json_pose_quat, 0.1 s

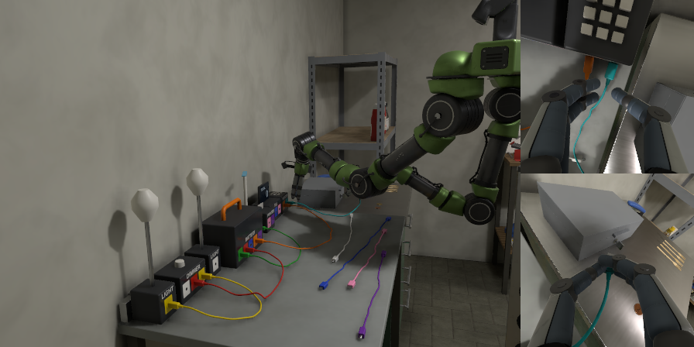R 606 -78 80, 79 -43 -43, -23 -86 45, 0, tips 0 -9 145, 12 -3 142, -12 15 147. L 759 93 70, 11 18 -98, 55 -83 -9, 16, tips 0 15 144, 12 -18 147, -12 -19 147. Base. Camera -393 1428 526, 70 -69 -20, -70 -71 -4
{"right": {"position": [0.606, -0.078, 0.080], "rotation": [0.261, 0.847, 0.008, 0.463], "gripper": 0.000, "thumb": [0.000, -0.009, 0.145], "index": [0.012, -0.003, 0.142], "middle": [-0.012, 0.015, 0.147]}, "left": {"position": [0.759, 0.093, 0.070], "rotation": [0.071, -0.954, -0.280, -0.079], "gripper": 0.016, "thumb": [0.000, 0.015, 0.144], "index": [0.012, -0.018, 0.147], "middle": [-0.012, -0.019, 0.147]}, "base": [0.000, 0.000, 0.000]}

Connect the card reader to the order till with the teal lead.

{"right": {"position": [0.591, -0.026, 0.100], "rotation": [0.226, 0.844, 0.077, 0.479], "thumb": [0.000, 0.004, 0.139], "index": [0.012, -0.005, 0.141], "middle": [-0.012, -0.006, 0.137]}, "left": {"position": [0.719, 0.104, 0.097], "rotation": [0.077, -0.945, -0.294, -0.123], "gripper": 0.021, "thumb": [0.000, 0.019, 0.145], "index": [0.012, -0.019, 0.147], "middle": [-0.012, -0.018, 0.147]}}
